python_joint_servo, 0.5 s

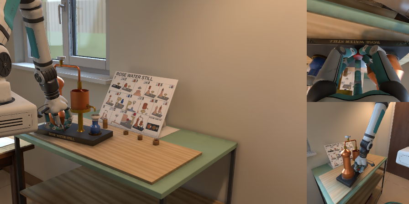R joints -47 31 128 -58 9 41, 405 318 68, 28 11 -95, 44 87 23, 22, tips 0 -18 146, 18 -6 146, 11 16 147, -11 16 146, -17 -6 146. Torso joints 774. Base. Camera -105 -936 492, 62 75 -23, 78 -63 3
arm.servo_j([-0.813, 0.547, 2.230, -1.005, 0.154, 0.719])
arm.gripper.move(0.022)
arm.move_thumb(0.000, -0.018, 0.146)
arm.move_index(0.018, -0.006, 0.146)
arm.move_middle(0.011, 0.016, 0.147)
arm.move_ring(-0.011, 0.016, 0.146)
arm.move_little(-0.017, -0.006, 0.146)
torso.move(0.774)
base.move(0.000, 0.000, 0.000)

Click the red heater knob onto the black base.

arm.servo_j([-0.812, 0.558, 2.228, -1.057, 0.149, 0.771])
arm.gripper.move(0.007)
arm.move_thumb(0.000, -0.007, 0.140)
arm.move_index(0.005, -0.001, 0.138)
arm.move_middle(0.001, 0.001, 0.137)
arm.move_ring(-0.001, 0.001, 0.137)
arm.move_little(-0.002, 0.001, 0.137)
